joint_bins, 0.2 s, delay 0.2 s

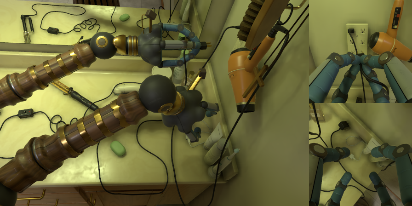R joints -68 58 84 124 -61 -75 111, 670 -295 251, 43 -42 -80, -88 -40 -27, 69, tips 0 -45 179, 45 0 179, 0 44 179, -44 0 179. L joints 17 50 -62 82 -74 26 -103, 829 -229 397, 34 -94 4, -68 -21 71, 3, tips 0 11 176, 11 -1 176, 0 -11 176, -12 0 177. Torso joints 397. Base. Camera 266 -212 852, 56 8 -82, 28 -96 10

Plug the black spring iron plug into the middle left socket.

128 128 128 128 128 128 128 90 128 128 128 128 128 128 128 128 128 128 128 128 111 134 136 109 134 127 119 0 128 128 128 128 128 128 128 128 128 128 128 128 128 128 128 128
